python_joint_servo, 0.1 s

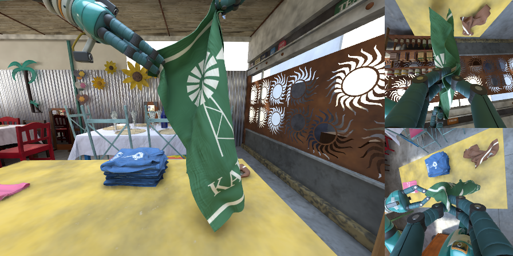R joints 131 59 -84 83 -53 80 -28, 477 -60 1292, 22 38 -90, -7 -91 -40, 0, tips 0 -7 145, 12 4 147, -12 3 147. L joints 77 66 -42 99 120 -61 -128, 495 80 1188, 17 -82 -55, 98 12 13, 0, tips 0 1 144, 12 -4 147, -12 -3 147. Torso joints 485. Base. Head 0 10. Camera 201 0 1099, 98 0 -17, 0 -100 0
right.servo_j([2.279, 1.033, -1.471, 1.452, -0.927, 1.394, -0.485])
right.gripper.move(0.000)
right.move_thumb(0.000, -0.007, 0.145)
right.move_index(0.012, 0.004, 0.147)
right.move_middle(-0.012, 0.003, 0.147)
left.servo_j([1.352, 1.149, -0.730, 1.729, 2.098, -1.062, -2.241])
left.gripper.move(0.000)
left.move_thumb(0.000, 0.001, 0.144)
left.move_index(0.012, -0.004, 0.147)
left.move_middle(-0.012, -0.003, 0.147)
torso.move(0.485)
base.move(0.000, 0.000, 0.000)
head.move(0.000, 0.174)

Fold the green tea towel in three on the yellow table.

right.servo_j([2.251, 1.054, -1.474, 1.462, -0.886, 1.357, -0.379])
right.move_thumb(0.000, 0.018, 0.130)
right.move_index(0.012, -0.018, 0.135)
right.move_middle(-0.012, -0.018, 0.135)
left.servo_j([1.409, 1.156, -0.750, 1.727, 2.063, -1.105, -2.205])
left.move_thumb(0.000, -0.021, 0.129)
left.move_index(0.012, 0.017, 0.136)
left.move_middle(-0.012, 0.017, 0.135)
